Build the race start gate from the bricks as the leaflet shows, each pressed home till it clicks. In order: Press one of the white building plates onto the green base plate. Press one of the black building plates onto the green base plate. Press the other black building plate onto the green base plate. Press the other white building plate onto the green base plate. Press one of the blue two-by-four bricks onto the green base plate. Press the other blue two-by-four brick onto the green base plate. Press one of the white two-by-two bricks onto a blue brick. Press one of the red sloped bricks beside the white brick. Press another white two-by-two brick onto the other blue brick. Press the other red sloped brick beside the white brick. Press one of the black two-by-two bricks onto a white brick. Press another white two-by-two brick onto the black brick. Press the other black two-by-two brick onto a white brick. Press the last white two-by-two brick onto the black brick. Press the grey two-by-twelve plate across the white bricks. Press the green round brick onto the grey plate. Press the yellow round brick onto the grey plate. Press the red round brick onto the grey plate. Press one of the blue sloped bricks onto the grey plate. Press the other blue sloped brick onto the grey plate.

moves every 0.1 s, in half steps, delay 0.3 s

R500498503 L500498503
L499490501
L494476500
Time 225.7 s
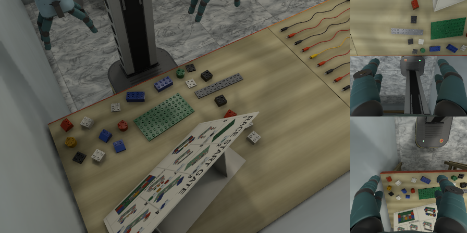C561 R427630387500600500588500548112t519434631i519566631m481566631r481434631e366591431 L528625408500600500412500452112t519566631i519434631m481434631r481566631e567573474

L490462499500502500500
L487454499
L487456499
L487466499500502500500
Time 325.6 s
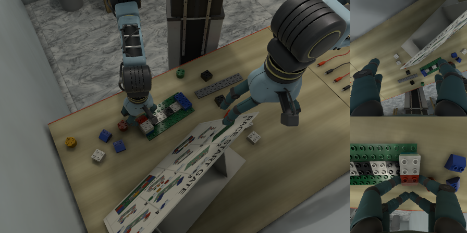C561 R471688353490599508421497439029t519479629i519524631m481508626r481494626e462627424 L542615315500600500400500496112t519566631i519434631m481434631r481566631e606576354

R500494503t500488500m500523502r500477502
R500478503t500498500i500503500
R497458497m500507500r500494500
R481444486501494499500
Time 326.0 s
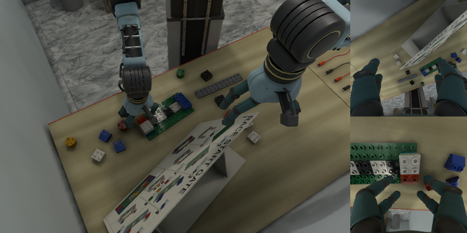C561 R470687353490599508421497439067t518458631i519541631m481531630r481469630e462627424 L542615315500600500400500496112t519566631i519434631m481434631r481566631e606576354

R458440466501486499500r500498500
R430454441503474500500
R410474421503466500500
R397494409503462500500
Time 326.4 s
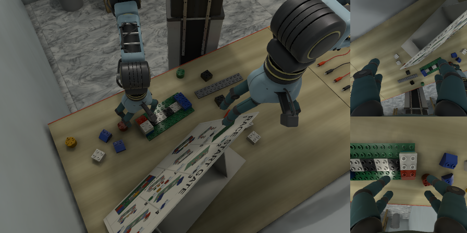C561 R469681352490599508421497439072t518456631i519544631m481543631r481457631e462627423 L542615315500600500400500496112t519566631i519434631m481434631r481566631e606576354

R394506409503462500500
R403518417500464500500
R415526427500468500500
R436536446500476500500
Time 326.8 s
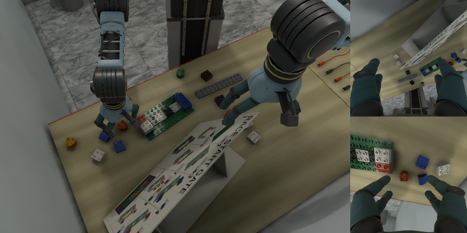C561 R455675339489599508434499425072t518456631i519544631m481544631r481457631e453628411 L542615315500600500400500496112t519566631i519434631m481434631r481566631e606576354

R455542463500482500500
R476542482497490500500
R493534493
R500520500
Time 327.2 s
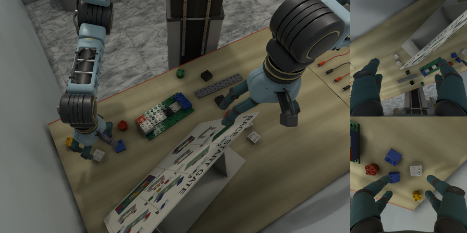C561 R439680325488599508450501413072t518456631i519544631m481544631r481457631e444626398 L542615315500600500400500496112t519566631i519434631m481434631r481566631e606576354

hold
R502502504
hold
hold
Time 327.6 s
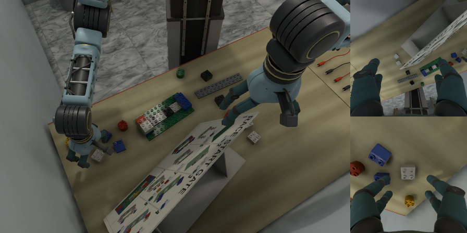C561 R436686322488599506454500411072t518456631i519544631m481544631r481457631e444625395 L542615315500600500400500496112t519566631i519434631m481434631r481566631e606576354

hold
hold
R501518501t500512500i500488500m500487500r500513500
R500534500
R500534500t500512500i500488500m500487500r500512500
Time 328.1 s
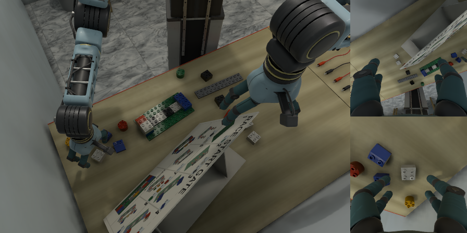C561 R436686322488599506454500411072t518456631i519544631m481544631r481457631e444625396 L542615315500600500400500496112t519566631i519434631m481434631r481566631e606576354

R500522500t500512500i500488500m500488500r500512500
R501510501t500512500i500488500m500488500r500512500
Rt500512500i500488500m500488500r500512500
Rt500501500i500497500m500498500r500502500
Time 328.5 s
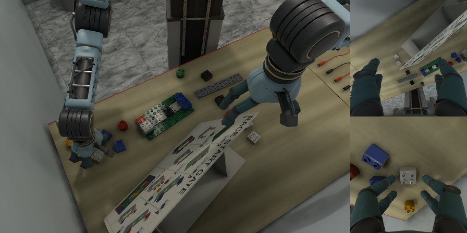C561 R436691322488599506454500411050t519468631i519534631m481532631r481468631e444625395 L542615315500600500400500496112t519566631i519434631m481434631r481566631e606576354

Rt500508497i500487495m500488496r500512496
Rt500518493i500471488m500475489r500525489
R501496501t500527487i500461478m500464479r500536479
R503476503m500473484r500527484
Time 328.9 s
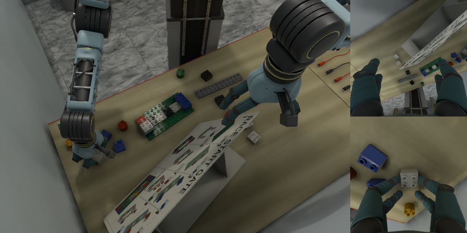C561 R436692322488599506454500411029t518479631i519524632m481521631r481479631e444625395 L542615315500600500400500496112t519566631i519434631m481434631r481566631e606576354

R509454508500502500500t500527487i500460477r500521486
R539438529500508500500m500479487r500521487
R573436551500514500500
R604444573500518500500
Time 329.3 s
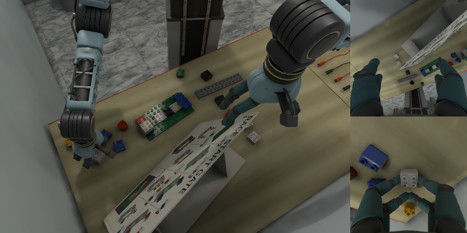C561 R436691322488599506454500411025t519481630i519522631m481505625r481495625e444625395 L542615315500600500400500496112t519566631i519434631m481434631r481566631e606576354

R620454585501522501500
R629466590501524501500
R630474591501524501500
R633482591500524500500
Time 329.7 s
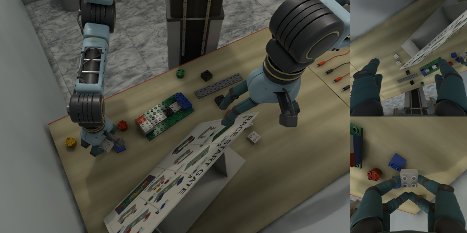C561 R446681329488599506448499414025t519481630i519522631m481505625r481495625e448627403 L542615315500600500400500496112t519566631i519434631m481434631r481566631e606576354

R632486592500524500500
R632492592500524500500
R630498591500524500500e559484560
R624508586500524500500e553482555
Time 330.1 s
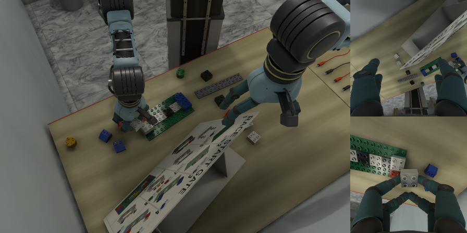C561 R469676345488599508437498423025t519481630i519522631m481505625r481495625e459629416 L542615315500600500400500496112t519566631i519434631m481434631r481566631e606576354

R612516578499522499500e538484542
R589528563500516497500e526488528
R564538546501512499500e508494512
R536542526e499500501
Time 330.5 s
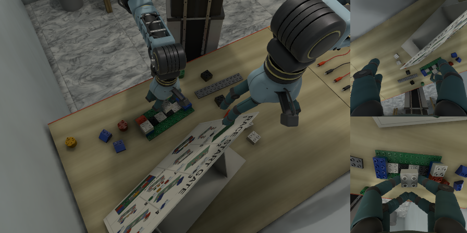C561 R493675361489599509426497433025t519481630i519522631m481505625r481495625e470626427 L542615315500600500400500496112t519566631i519434631m481434631r481566631e606576354

R515536513
R503524505t500526489i500460478
hold
hold
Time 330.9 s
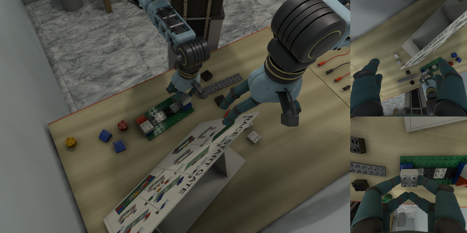C561 R506681370489599510420497440025t519481630i519522631m481505625r481495625e473624431 L542615315500600500400500496112t519566631i519434631m481434631r481566631e606576354

hold
Rt500525489i500461479m500481488r500520488
hold
Rt500524490i500462480m500482489r500518489
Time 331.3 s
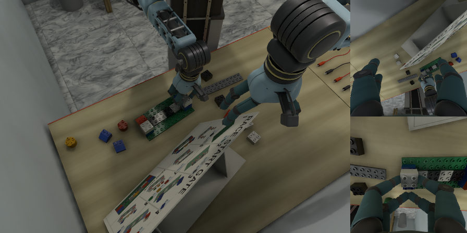C561 R507684371490599510420498440025t519481630i519522631m481505625r481495625e473625431 L542615315500600500400500496112t519566631i519434631m481434631r481566631e606576354

Ri500463480
Rt500523490i500463481
Rm500483490
Ri500464481r500517489
R499500501
R500508503499500499500
R501516501
R500520503
R499518501
R499520501
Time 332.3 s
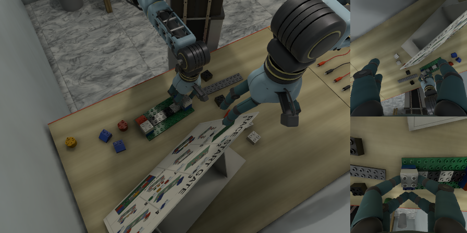C561 R507685371490599509420498440025t519481630i519522631m481505626r481495626e472625431 L542615315500600500400500496112t519566631i519434631m481434631r481566631e606576354

R499520501
hold
R497518500t500524489i500462480m500481488r500519488
R497518500503498500500t500525489i500460479m500480487r500520487
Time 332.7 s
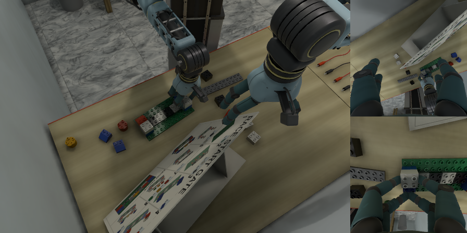C561 R507687371491599508420498440025t518481630i519522631m481505626r481495626e472625431 L542615316500600500400500496112t519566631i519434631m481434631r481566631e606576354

hold
Rt501525488i500459478m500479486r500521486
hold
hold
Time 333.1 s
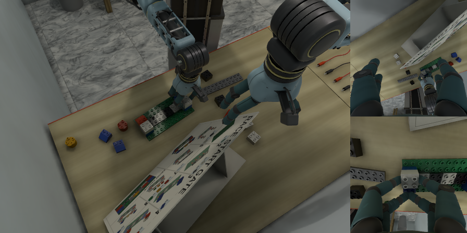C561 R507687371492599508420498440024t518482629i519523630m481505626r481495626e472625431 L542615316500600500400500496112t519566631i519434631m481434631r481566631e606576354

R497512500t500513496i500477492m500489494r500511494 Lt500488500i500512500m500512500r500488500
R497508500t499500500i500501500m500501500r500499500
R497504500t500498500i500502500m500502500r500498500 Lt500489500i500511500m500511500r500489500
R497500500t500496500i500504500m500504500r500496500 Lt500489499i500511499m500510499r500489499
R499494501t500490500i500510500m500515502r500484502 Lt500489500i500511500m500511500r500489500
Rt500485501i500513500m500520504r500479504 Lt500489500i500511500m500511500r500489500
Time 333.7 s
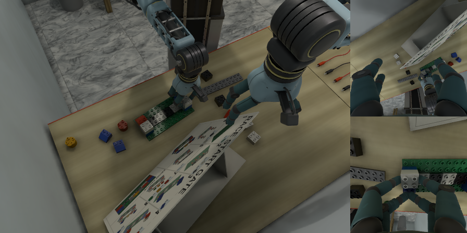C561 R507687371492599508421498439026t518481629i519523630m481506626r481494626e472625431 L542615315500600500400500496098t519557632i519442632m481442632r481558632e606576354

Rt500491501i500507500m500519504r500481504 Lt500488500i500512500m500512500r500488500
R500494503i500501500m500514503r500487503 Lt500488500i500511500m500511500r500489500
R499478501r500492501 Lt500490500i500511500m500511500r500489500
R500462500499500499500m500505501 Lt500495500i500505500m500505500r500495500
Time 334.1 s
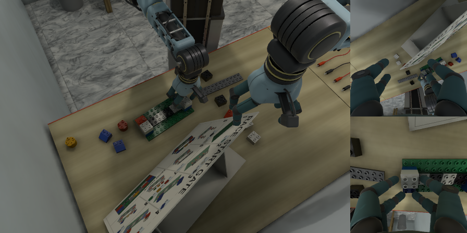C561 R507687370491599509421499439045t518471630i519532631m481518628r481482628e472625431 L542615315500600500400500496073t519544631i519454631m481454631r481546631e606576354

R504456498491500492500r500497500 Lt500497500i500505500m500505500r500495500
R508460497485500487500 Lt500497499
R508470497485500487500 Lt500492498i500512498m500512498r500488498
R508480497490500491500 L499498507500498500500t500497499i500505499m500505499r500495499
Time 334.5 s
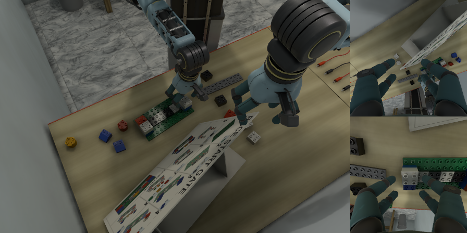C561 R507684370492599509421499439050t518467631i519534631m481531631r481469631e472624431 L542615315500600500400500496049t519532631i519466631m481466631r481534631e606576354

R505490497494500495500 L503492521500488500500t500502501i500499500m500501500r500501500e513492503
L505488539499472501500i500496501m500497501r500504501e526480507
L506488556497446500500e536470511
L505492566496422502500i500499500m500498500r500501500e538478515
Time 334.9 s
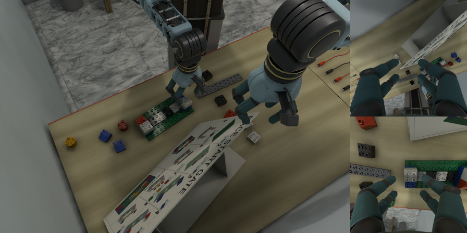C561 R508678369499600501421500439050t518467631i519533631m481532631r481467631e470623435 L542615316500600500400500496036t519526630i519474630m481473630r481526630e606576354

L505500566497404503500e535494518
L505508563498396506500
R499500501 L505518558499394507500
L505524555499392507500
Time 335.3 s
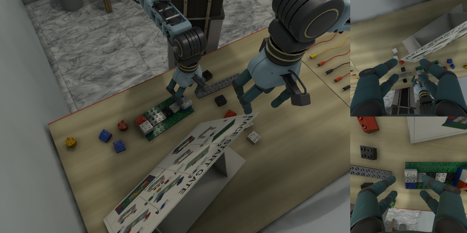C561 R509677369500600500421500439050t518467631i519533631m481533631r481467631e470623435 L543613324500600498405499468044t519530631i519470631m481471631r481530631e612572356

L506532551499392507500
L504540549499392507500
L504550546501392508500
L503560545501392508500
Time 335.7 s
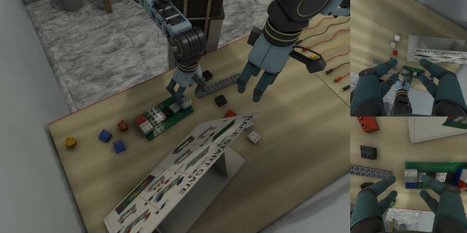C561 R509677369500600500421500439050t518467631i519533631m481533631r481467631e470623435 L544616334497600495444494417044t519530631i519470631m481470631r481530631e617574359

L503574545501392511500
L504588544501392511500
L504610541499396513500
L504630538501400511500
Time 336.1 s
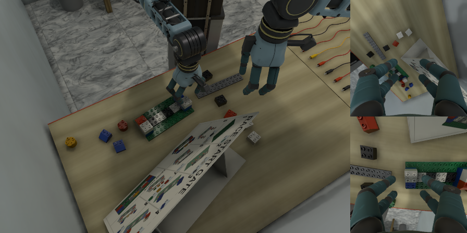C561 R509677369500600500421500439050t518467631i519533631m481533631r481467631e470623435 L545624342496600492509493401044t519530631i519470631m481470631r481530631e620581364

L502646534499414510500
L502652528501430508500
L501648520499452507500e493552542
L501636514499468504500
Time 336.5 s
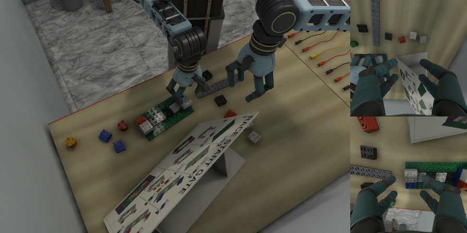C561 R509677369500600500421500439050t518467631i519533631m481533631r481467631e470623435 L546643349495599490568496426044t519530631i519470631m481470631r481530631e623592372

L501616508497482503500
L500596506499490501500
L499570504
L499548501
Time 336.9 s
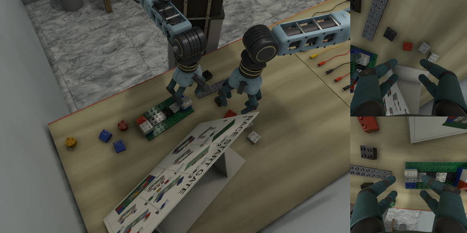C561 R509677369500600500421500439050t518467631i519533631m481533631r481467631e470623435 L546670353495599488589499455044t519530631i519470631m481470631r481530631e621602380

L499526501
hold
hold
hold
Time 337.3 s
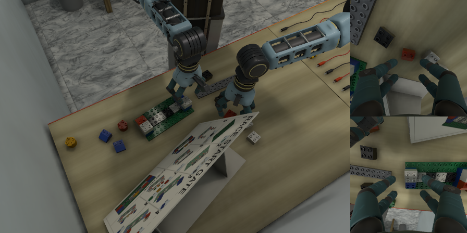C561 R509677369500600500421500439050t518467631i519533631m481533631r481467631e470623435 L546684353495599488591500459044t519530631i519470631m481470631r481530631e618607383

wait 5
L497500500
hold
hold
L499498501
hold
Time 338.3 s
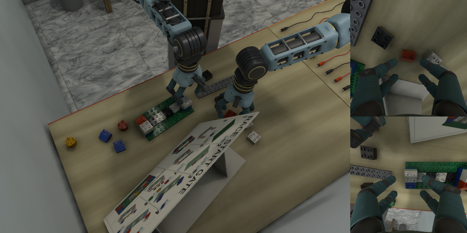C561 R509677369500600500421500439050t518467631i519533631m481533631r481467631e470623435 L546686353495599488591500458044t519530631i519470631m481470631r481530631e618607383

hold
L497510503
L497522503499498501500
L497528503
L499526501
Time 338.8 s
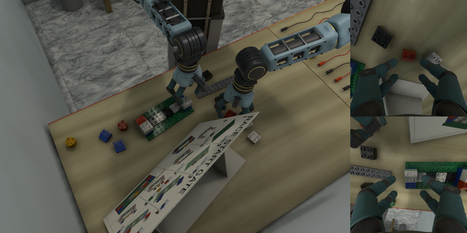C561 R509677369500600500421500439050t518467631i519533631m481533631r481467631e470623435 L546686353494599488591500458044t519530631i519470631m481470631r481530631e618607383

L499516501
hold
L500502503
hold
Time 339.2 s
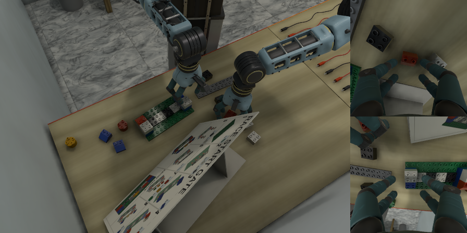C561 R509677369500600500421500439050t518467631i519533631m481533631r481467631e470623435 L546691353494599487591500459044t519530631i519470631m481470631r481530631e617609384

hold
L499500501t500494500i500506500m500506500r500494500
Lt500488500i500512500m500512500r500488500
Lt500488500i500512500m500512500r500488500
L499500501t500498499i500503499m500503499r500497499
Lt500496498i500508497m500505498r500495498
